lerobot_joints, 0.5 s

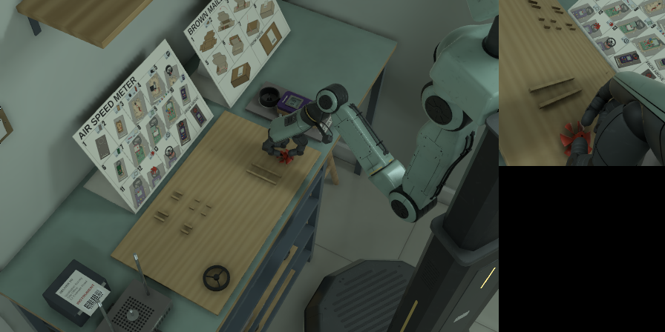R joints -11 -3 120 27 -90 -42, 454 179 806, 0 0 -100, 50 86 0, 10, tips 22 36 129, 23 77 130, 8 52 89, -13 49 80. Torso joints 612. Base. Camera -490 780 2288, 52 -27 -81, -47 -88 -1
{"j1.pos": -10.9, "j2.pos": -3.4, "j3.pos": 119.8, "j4.pos": 26.8, "j5.pos": -90.3, "j6.pos": -42.3, "grip.pos": 8, "thumb_x.pos": 22.5, "thumb_y.pos": 35.7, "thumb_z.pos": 128.7, "index_x.pos": 23.4, "index_y.pos": 76.7, "index_z.pos": 130.5, "middle_x.pos": 8.0, "middle_y.pos": 52.4, "middle_z.pos": 89.3, "ring_x.pos": -13.3, "ring_y.pos": 48.5, "ring_z.pos": 79.9, "t1.pos": 612.4, "forward.pos": 0.0, "left.pos": 0.0, "turn_left.pos": 0.0}

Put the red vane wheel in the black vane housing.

{"j1.pos": -10.9, "j2.pos": -3.6, "j3.pos": 119.5, "j4.pos": 26.8, "j5.pos": -89.8, "j6.pos": -42.4, "grip.pos": 2, "thumb_x.pos": 22.5, "thumb_y.pos": 40.7, "thumb_z.pos": 128.7, "index_x.pos": 24.4, "index_y.pos": 71.7, "index_z.pos": 130.5, "middle_x.pos": 8.0, "middle_y.pos": 52.4, "middle_z.pos": 88.8, "ring_x.pos": -13.3, "ring_y.pos": 48.5, "ring_z.pos": 79.3, "t1.pos": 612.4, "forward.pos": 0.0, "left.pos": 0.0, "turn_left.pos": 0.0}
